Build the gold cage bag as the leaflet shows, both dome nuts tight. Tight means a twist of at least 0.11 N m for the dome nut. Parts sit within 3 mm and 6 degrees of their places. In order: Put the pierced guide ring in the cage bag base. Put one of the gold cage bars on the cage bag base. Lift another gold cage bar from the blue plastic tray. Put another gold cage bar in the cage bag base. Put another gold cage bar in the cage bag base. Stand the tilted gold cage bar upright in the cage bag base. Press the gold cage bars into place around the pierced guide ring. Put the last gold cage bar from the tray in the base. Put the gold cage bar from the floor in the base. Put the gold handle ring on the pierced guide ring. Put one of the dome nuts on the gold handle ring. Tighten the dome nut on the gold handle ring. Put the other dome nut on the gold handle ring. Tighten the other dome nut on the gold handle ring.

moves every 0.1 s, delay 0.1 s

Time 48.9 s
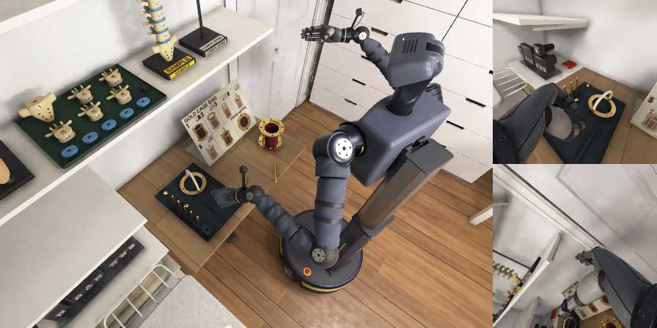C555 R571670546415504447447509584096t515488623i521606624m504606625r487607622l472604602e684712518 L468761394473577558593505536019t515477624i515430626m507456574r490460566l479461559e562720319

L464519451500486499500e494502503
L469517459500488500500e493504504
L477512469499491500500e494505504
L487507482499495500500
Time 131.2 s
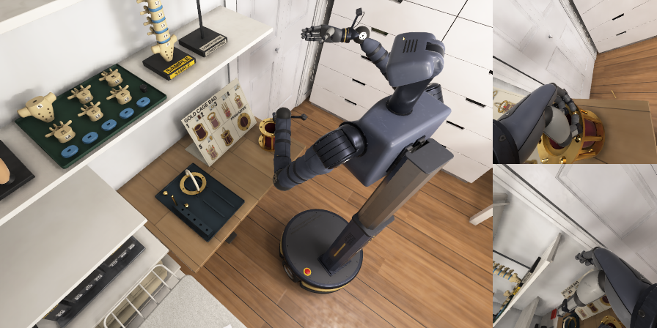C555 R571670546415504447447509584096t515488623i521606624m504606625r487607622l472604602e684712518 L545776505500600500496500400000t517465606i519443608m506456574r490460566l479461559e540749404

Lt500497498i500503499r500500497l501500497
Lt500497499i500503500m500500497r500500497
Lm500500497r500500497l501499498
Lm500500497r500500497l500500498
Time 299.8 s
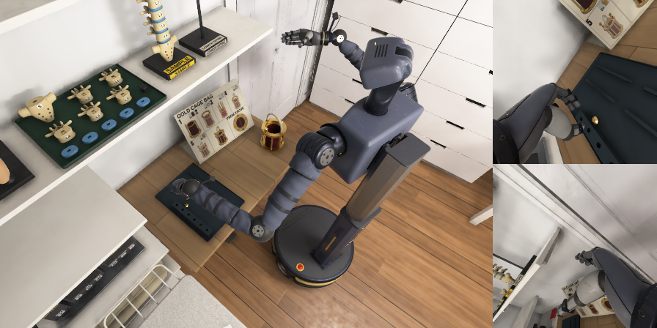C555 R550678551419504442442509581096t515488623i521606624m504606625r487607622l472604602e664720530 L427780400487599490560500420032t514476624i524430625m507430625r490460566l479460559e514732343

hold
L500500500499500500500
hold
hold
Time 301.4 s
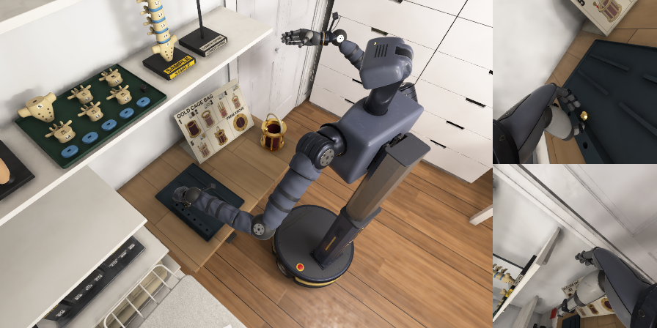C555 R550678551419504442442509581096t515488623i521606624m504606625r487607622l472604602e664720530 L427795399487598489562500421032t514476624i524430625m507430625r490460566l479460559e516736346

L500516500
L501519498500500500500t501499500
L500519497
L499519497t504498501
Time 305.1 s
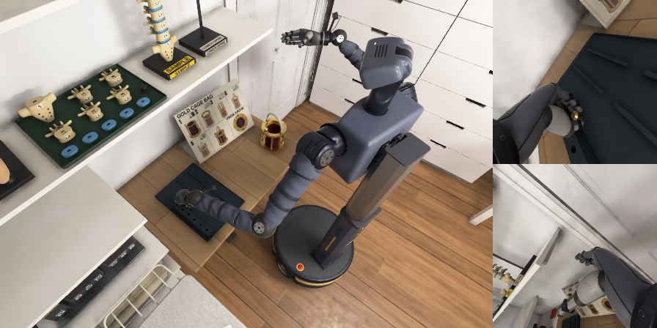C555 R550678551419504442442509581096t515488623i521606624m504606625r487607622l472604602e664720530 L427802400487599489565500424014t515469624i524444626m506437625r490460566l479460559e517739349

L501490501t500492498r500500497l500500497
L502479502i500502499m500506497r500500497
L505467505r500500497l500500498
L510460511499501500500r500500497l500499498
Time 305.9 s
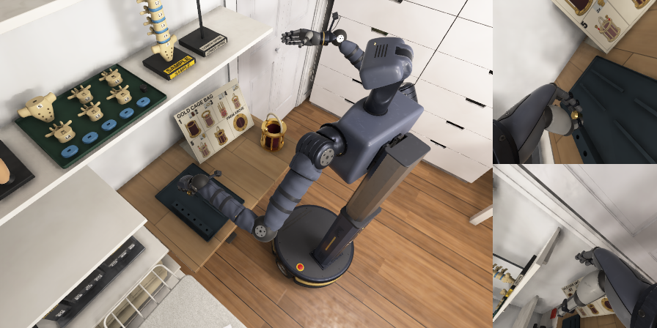C555 R550678550419504442442508581096t515488623i521606624m504606625r487607622l472604602e664720530 L436781409487598489564500423012t516467625i524443625m507437626r490459559l478459554e517736345

L542480546i500503499r499499498l500499498
L542480546500501500500m500507497
L542480546e496514525
L542481547500501499500r500499499
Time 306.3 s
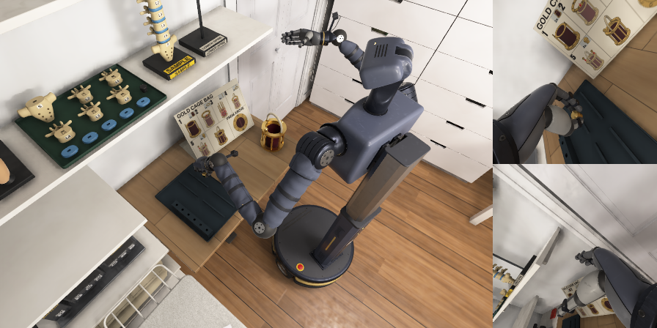C555 R550678551419504442442509581096t515488623i521606624m504606625r487607622l472604602e664720530 L453772429486598489563500423012t516467624i524443625m506437626r490458557l478458551e517740350

L542481547
L542480546500501500500
L543480545501501500500
L544480545501502500500
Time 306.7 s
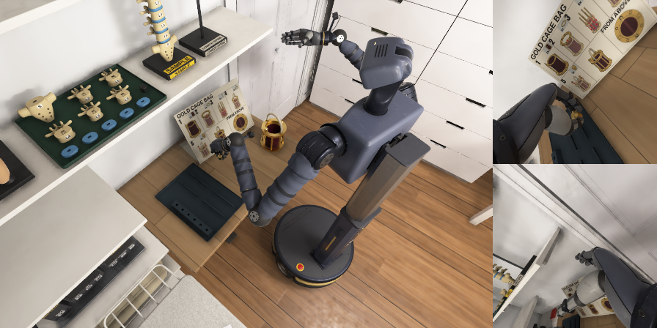C555 R550678551419504442442509581096t515488623i521606624m504606625r487607622l472604602e664720530 L470764450486598489563500422012t516467624i524444625m506437626r490457556l478458551e513746365

L545480543502502501500
L546479541504503503500
L549479538507504505500
L551478536509505507500
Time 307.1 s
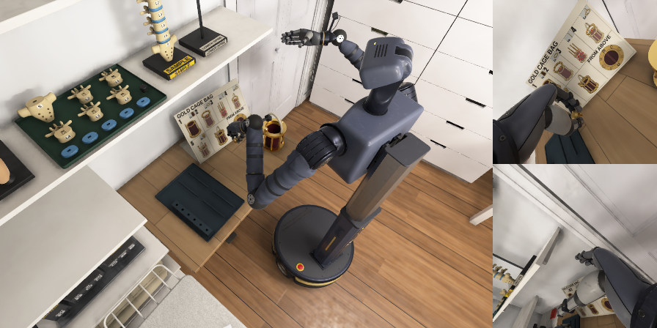C555 R550678551419504442442509581096t515488623i521606624m504606625r487607622l472604602e664720530 L489755469484598492560504420012t516467624i524444625m506437626r490457556l478458551e513751385

L552478534510505508500
L552479533510506508500
L552480532510506508500
L552482532510505508500
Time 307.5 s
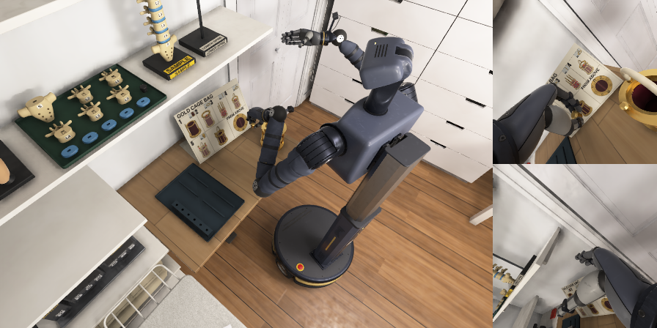C555 R550678551419504442442508581096t515488623i521606624m504606625r487607622l472604602e664720530 L510746485472596507553521418012t516467624i524444625m506437626r490457556l478458551e519754401

L550487532505504504500
L548493532498502498500t499491498i499502500m500508497
L547498533494500495500
L545503532493500494500e523487545
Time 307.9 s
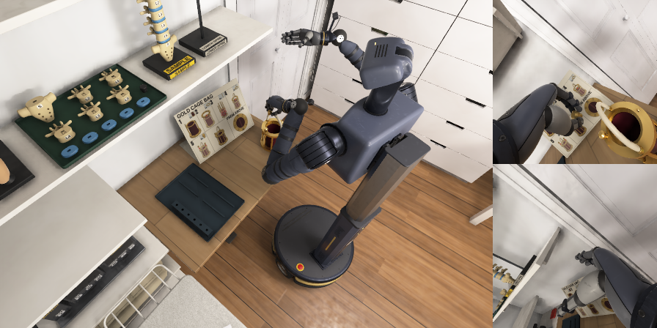C555 R550678550419504442442508581096t515488623i521606624m504606625r487607622l472604602e664720530 L531740499467593515547530417012t516467624i524444625m506437626r490457556l478458551e530755419

L535518525491501493500e509487530
L522534517488501491500e498491515
L509544508487500490500e498498502
L500544503489500491500
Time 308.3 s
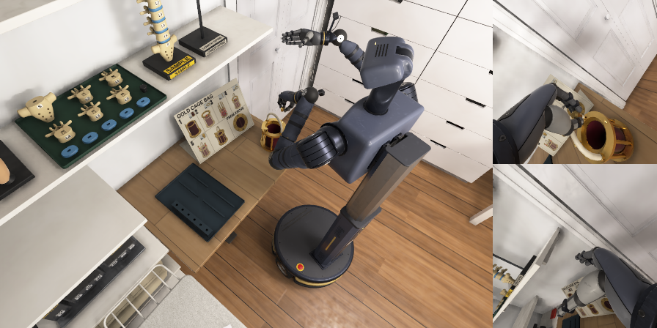C555 R550678551419504442442509581096t515488623i521606624m504606625r487607622l472604602e664720530 L547748511477597502549513414012t515467625i523444625m506437626r490457556l478458551e535750433

L498535500494500494500
L500524499
L500512499500500500500
hold
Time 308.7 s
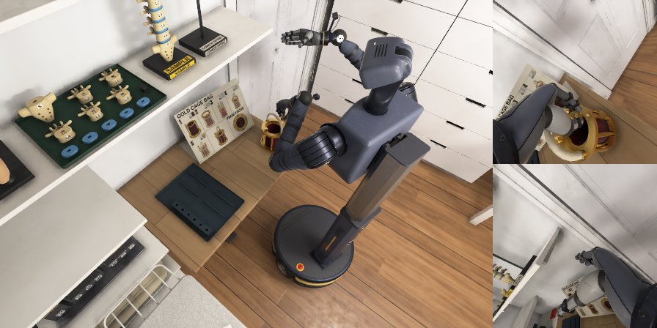C555 R550678551419504442442509581096t515488623i521606624m504606625r487607622l472604602e664720530 L547763511486599491550500413012t515467625i523444625m506437626r490457556l478458551e536752429

L499500500
hold
L500501500
L502504503
L503506505
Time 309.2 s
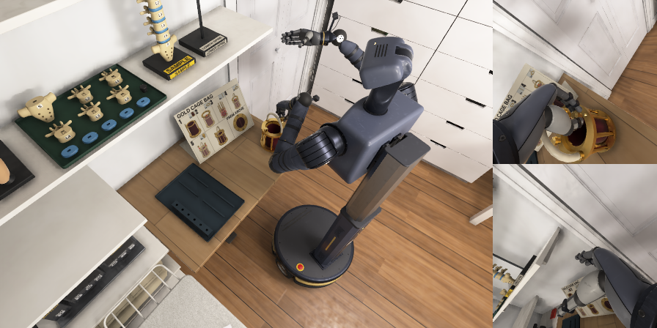C555 R550678551419504442442509581096t515488623i521606624m504606625r487607622l472604602e664720530 L547764511485599491550500413012t515467625i523444625m506437626r490457556l478458551e536753429

L503504504
L501501501
hold
hold
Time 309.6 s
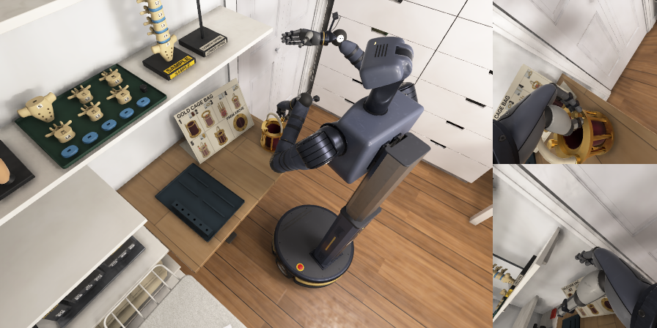C555 R550678551419504442442509581096t515488623i521606624m504606625r487607622l472604602e664720530 L548766513485599491550500413012t515467625i523444625m506437626r490457556l478458551e537753429

hold
L500502499
L500503499
L500504499
L500504500
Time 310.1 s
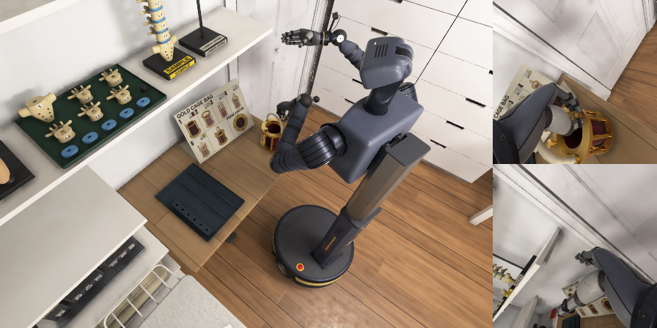C555 R550678551419504442442509581096t515488623i521606624m504606625r487607622l472604602e664720530 L548766512485599491550500413012t515467625i523444625m506437626r490457556l478458551e537753429

hold
hold
L500500499500514501500
L500500498500530501500t499491497i500500499m500506497
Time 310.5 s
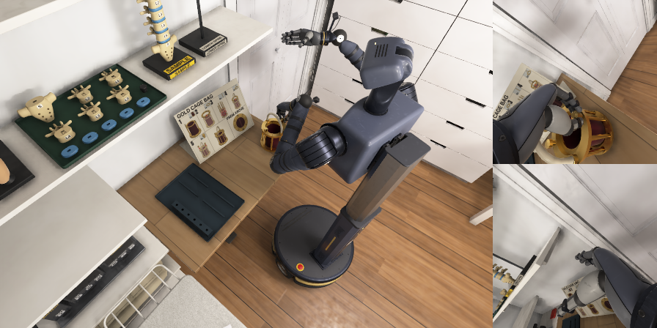C555 R550678551419504442442508581096t515488623i521606624m504606625r487607622l472604602e664720530 L548767512485599492548500412012t515467625i523444625m506437626r490457556l478458551e537753428

L500500496500542500500
L500500496500549499500e455489481
L499500496500553499500t499490497i500502500m500508497
L499500496500554499500
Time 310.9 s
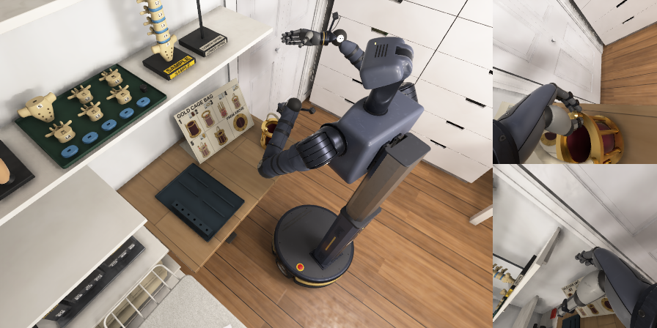C555 R550678550419504442442508581096t515488623i521606624m504606625r487607622l472604602e664720530 L548767511482598502486499401012t515467624i524443625m506437625r490457556l478458551e524751421

L498500496500554499500
L497500497500553499500t499489497
L497499497500553499500e481478514
L496500498500554499500
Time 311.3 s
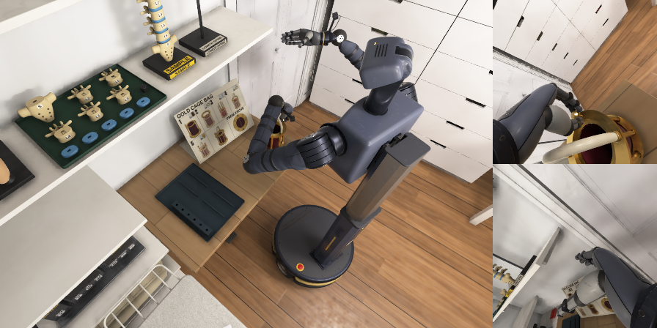C555 R550678551419504442442509581096t515488623i521606624m504606625r487607622l472604602e664720530 L547767510488598513421499439012t515467624i524444625m507437626r490457556l478458551e507741420

L496500499500554499500
L496499500500554499500
L496500501500554499500
L497500501500554499500e511468544
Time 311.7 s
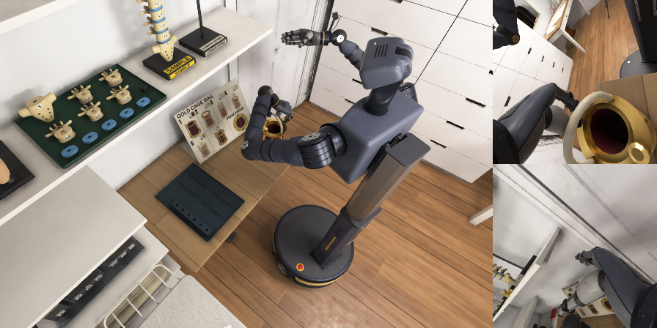C555 R550678551419504442442509581096t515488623i521606624m504606625r487607622l472604602e664720530 L546767510502598518401499514012t515466625i524444625m507437626r490457556l478458551e505732431

L498500502500553500500e511458546
L498500502500552501500e514452546
L498499502500546501500e519460538
L498499502499536500500e522473529
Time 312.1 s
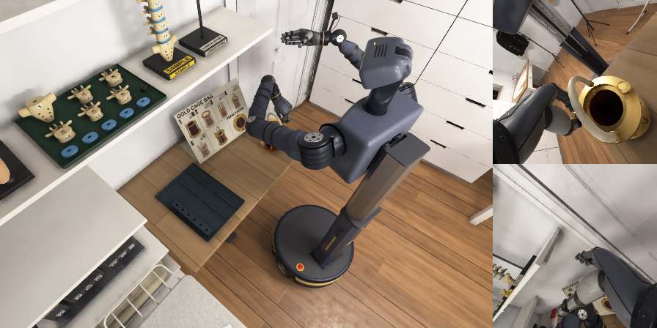C555 R550679551419504442442509581096t515488623i521606624m504606625r487607622l472604602e664720530 L545767511514598512439499579012t515467625i524444625m507437626r490457556l478458551e509716450

L499499501499521500500
hold
hold
hold
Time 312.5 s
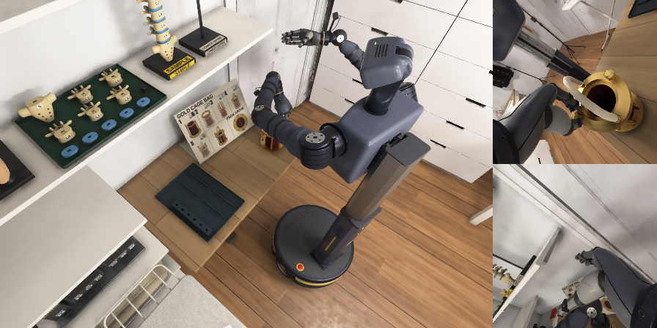C555 R550678551419504442442509581096t515488623i521606624m504606625r487607622l472604602e664720530 L545767511517598507461500592012t515467625i524444625m507437626r490457556l478458551e515709458

L500500500500503500500t500492498m499507498
Lt500497499i500501500m500502499
L500500499501490501500t500501500i500499500m500499500
L501500498501473501500t500502500i500498500m501498500
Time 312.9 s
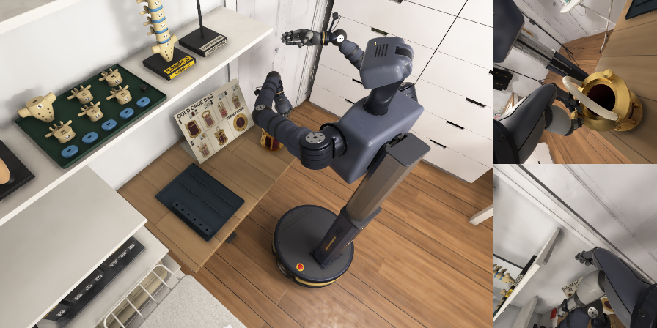C555 R550678551419504442442509581096t515488623i521606624m504606625r487607622l472604602e664720530 L545767511516598506462500592013t516467625i524444625m506436626r490457556l478458551e516708458

L502500497500459500500t500503500i500496500m500497500e469511473
L502499498500451499500t500504500i500495500m500496500
L503499498500448499500t500505500i500491500m500495500r500501502l501502502
L503499499500447499500m500499500r500502506l500501503
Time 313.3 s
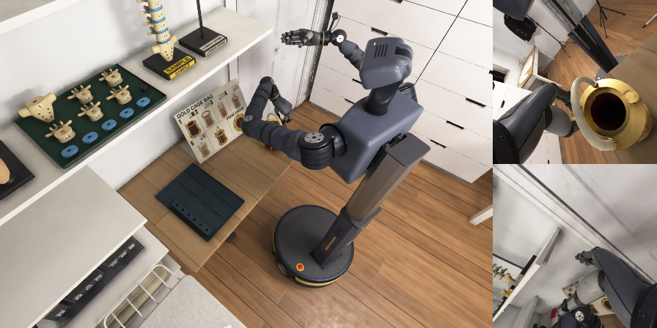C555 R550678551419504442442509581096t515488623i521606624m504606625r487607622l472604602e664720530 L545767511509599515415499553021t515471625i524439625m507432626r490457556l478458551e505713448

L503500500500446500500t500502500m500501499r500500505l501502506e473510459
L503500500501447500500r500501503l500501503
L503499500501450500500r500500502l501502503
L502499501501454499500r500500502l501501503e491509475
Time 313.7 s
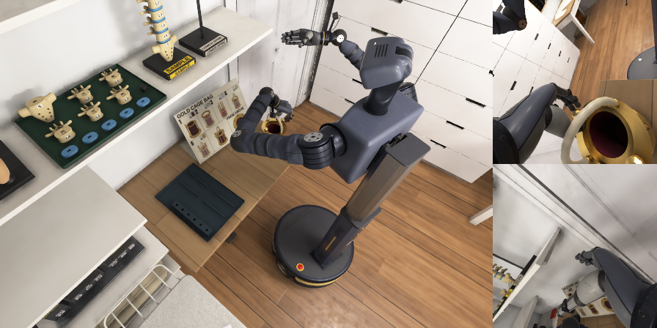C555 R550678551419504442442508581096t515488623i521606624m504606625r487607622l472604602e664720530 L546767511495599516402499479027t515474625i524433625m507432625r490459562l478460556e494718431

L502499502501456499500r500500502
L502500501501456500500r500500502
L502500501500454500500r500500502
L501500502500451500500r500500502
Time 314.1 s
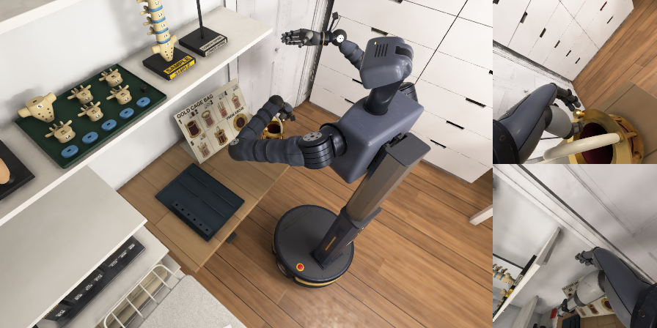C555 R550678551419504442442508581096t515488623i521606624m504606625r487607622l472604602e664720530 L546767511486598511436500423027t515474625i524432625m507432625r490459564l479461559e492721423

L501500502500448501500r500501501
L501500503500446501500r500501501
L501500503500448501500
L500500502500455501500
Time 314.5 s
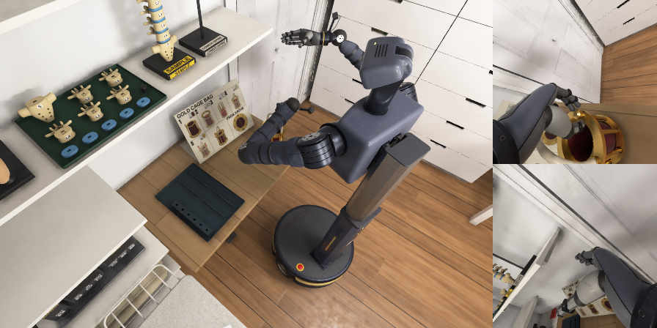C555 R550678551419504442442509581096t515488623i521606624m504606625r487607622l472604602e664720530 L547767512484599499506500400027t515474625i524432625m507432625r490460566l479461559e502732426

L500500501500466501500
L500500499499481501500
hold
hold
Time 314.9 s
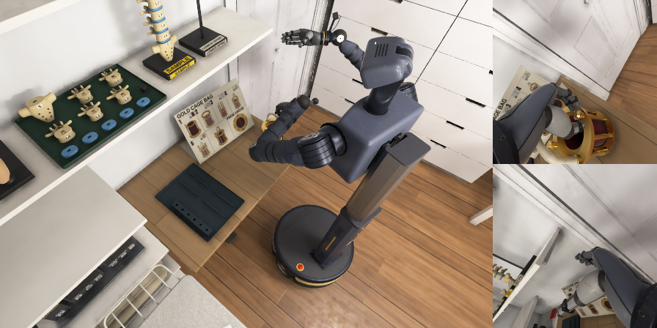C555 R550678551419504442442509581096t515488623i521606624m504606625r487607622l472604602e664720530 L547767512485599492546500411027t515474625i524432625m507432625r490460566l479461559e513738433

hold
L500500500500498501500t500494500i499505500m500505500
L501500500500495501500
Lt500494500i500505500m500505500
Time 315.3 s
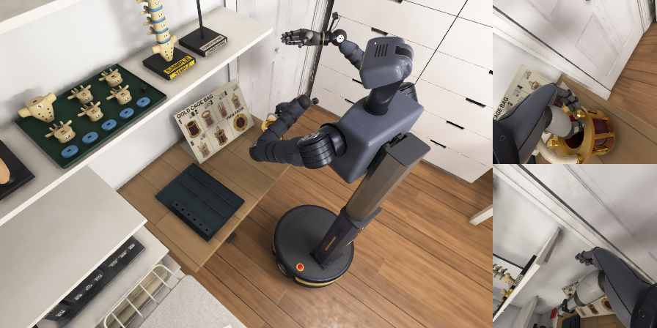C555 R550678551419504442442509581096t515488623i521606624m504606625r487607622l472604602e664720530 L547767512484598492547500412022t515471625i524435626m507435625r490460566l479461559e514738434

Lt500495500i500505500m500505500
Lt500497499i500501500m500501500
L499500499500502500500t501492498i499503499m499502499r500500498l500499499
L500500499500514500500t501487496i499505498m499504498r500500497l500500498
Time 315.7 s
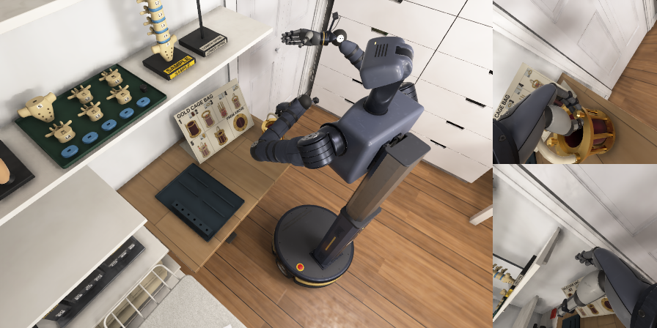C555 R550678551419504442442509581096t515488623i521606624m504606625r487607622l472604602e664720530 L547767512484598491549500413016t515469625i524438626m507438626r490460566l479461559e515738435

L500500499500528500500t501486496i499506498m499505498l501500497
L499500498500541500500t501486496i499507498m500506498r500500497l501500497e466485480
L499500498500549499500r500500497
L499500498500552499500r500500497l500500498
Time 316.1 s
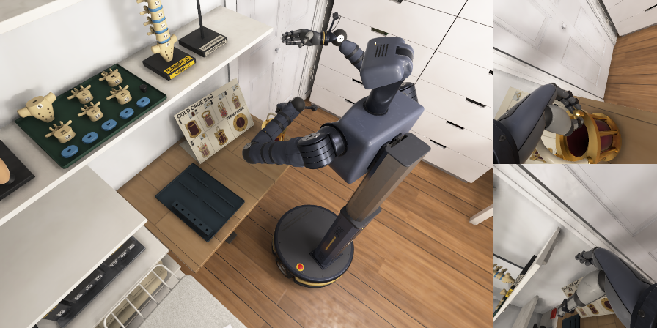C555 R550678551419504442442508581096t515488623i521606624m504606625r487607622l472604602e664720530 L547767511482598499505500400014t516467625i524438625m506438625r490460562l479461556e506735429

L499500498500553499500t500487496i499507498r500500497l500500498
L499500499500550499500
L499500499500546499500m500507497r500499497l500499498
L499500499500545499500e488474508
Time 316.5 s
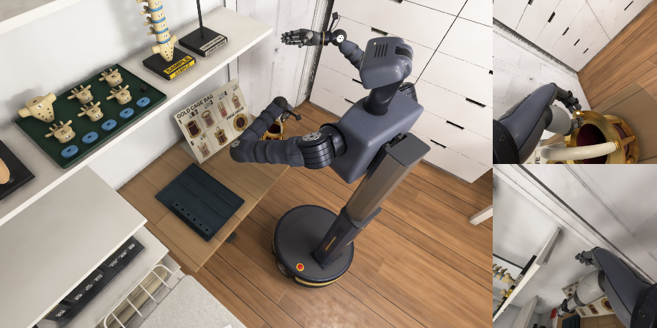C555 R550678551419504442442509581096t515488623i521606624m504606625r487607622l472604602e664720530 L547767511485598511436499423014t515467625i524438625m506438625r490460559l479461553e494724423

L499500499500544499500
L498500500500545499500r500499499l500499499
L498500500500549499500
L499500500500552499500
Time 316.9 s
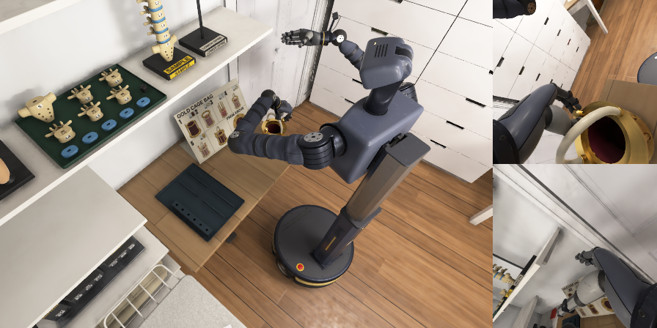C555 R550678551419504442442509581096t515488623i521606624m504606625r487607622l472604602e664720530 L546767511496598517402499478013t515467625i524438625m506438625r490459557l479459552e492716428

L499500500500553500500r499499499l500499499
L499500500500554500500e528484542
L499500501500554500500
L499500501500551500500
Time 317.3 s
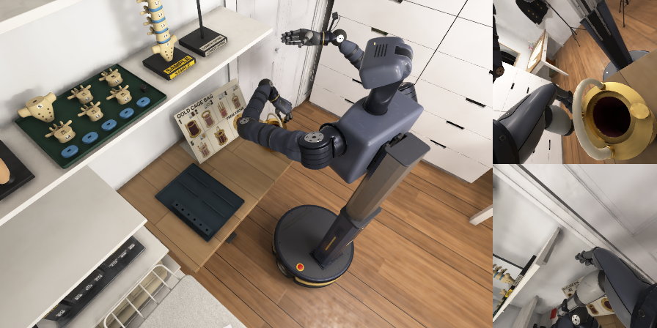C555 R550678551419504442442509581096t515488623i521606624m504606625r487607622l472604602e664720530 L546767511510598515416500554013t515467625i524439625m506438625r490458556l478458551e501713444

L499500501500544500500
L500500500500533501500e525488522
L500500500500518501500
hold
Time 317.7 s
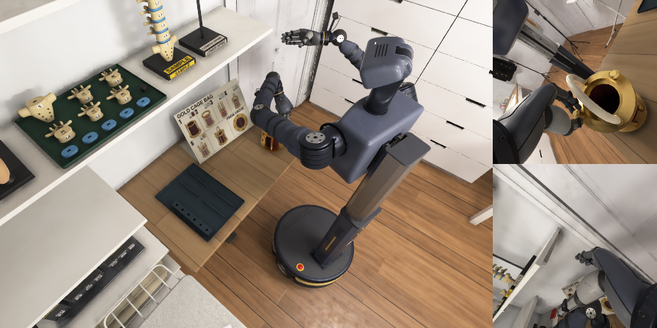C555 R550678551419504442442509581096t515488623i521606624m504606625r487607622l472604602e664720530 L546767512516598507458500591013t515467625i524439625m506439625r490458556l478458551e514707457

hold
hold
L499500499500503500500t500492498i499504499m500504499r500499500
Lt500498500i500501500m500501500r500499500
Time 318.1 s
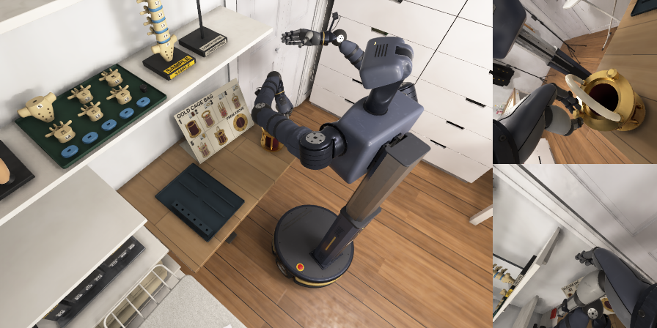C555 R550678551419504442442509581096t515488623i521606624m504606625r487607622l472604602e664720530 L546767512516598507460500592014t515467625i524439625m506439625r490458556l478458551e515707459

L500500499500490500500t500501500i500499500m500499500r500501500
L500500499501474501500t500502500i500497500m500498500r500501500
L500500498501459500500t500503500i500496500m500496500e468512474
L500500498500451500500t500505500i500495500m500495500r500500501l500500501
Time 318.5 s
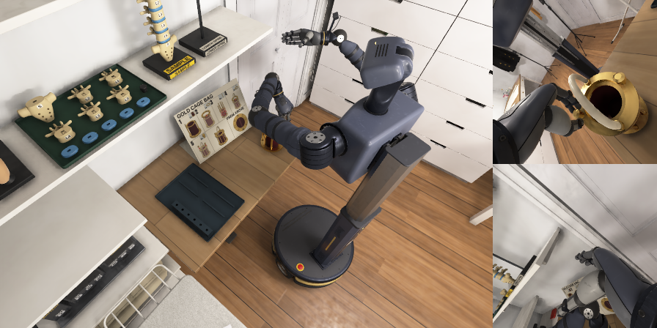C555 R550678551419504442442509581096t515488623i521606624m504606625r487607622l472604602e664720530 L546767512513599511441499580018t515469625i524436626m506437626r490458556l478458551e512708456

L500500498500447499500i500497500m500497500r500500503l500501504e462512458
L502499499500446499500r500501504l500501503
L502499499500446499500r500501507l501502505
L502499499501448500500l500500503
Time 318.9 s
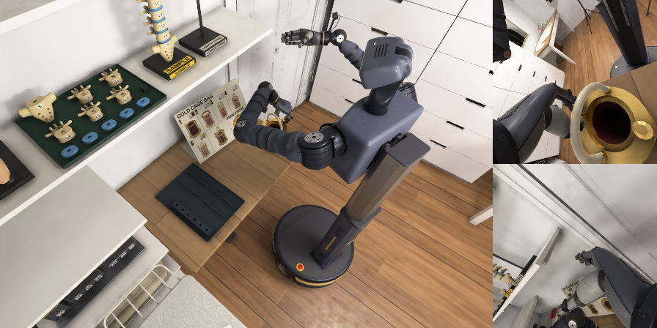C555 R550678551419504442442509581096t515488623i521606624m504606625r487607622l472604602e664720530 L546767511502599517401499516026t515474625i524433626m506433626r490459560l478459554e497713439

L502499499501451500500r500500504l500500503e480498470
L503499500501455499500r500500502l500500502e487501477
L502499501501458499500r500500502
L502500501501459500500e501513489
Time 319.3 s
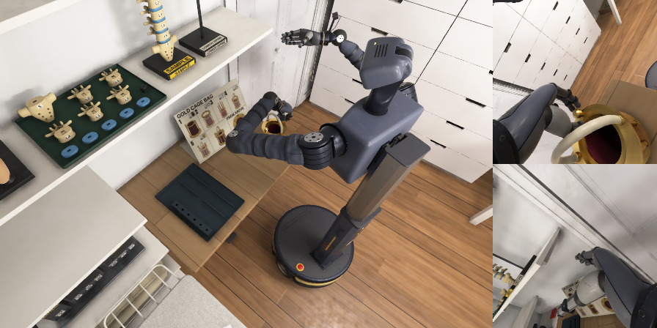C555 R550678551419504442442509581096t515488623i521606624m504606625r487607622l472604602e664720530 L546767511491599514414499449026t515474625i524433626m506433626r490460565l478460558e490714427

L502500501500459500500l501500501
L502500501500455500500
L502500502500451501500
L501500502501448501500l500501501
